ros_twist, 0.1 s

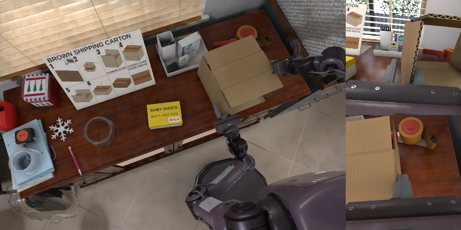R 604 -190 179, 59 7 -81, 11 -99 0, 0. L 491 80 98, 99 11 0, 11 -99 0, 28. Base. Camera 231 367 1065, 26 -7 -96, -24 -97 0

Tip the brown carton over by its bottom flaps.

right_twist: {linear: {x: 0.000, y: 0.000, z: 0.000}, angular: {x: 0.00, y: 0.00, z: 0.00}}
right_gripper: {position: 0.000}
left_twist: {linear: {x: 0.000, y: 0.000, z: 0.000}, angular: {x: 0.00, y: 0.00, z: 0.00}}
left_gripper: {position: 0.000}
cmd_vel: {linear: {x: 0.000, y: 0.000}, angular: {z: 0.00}}
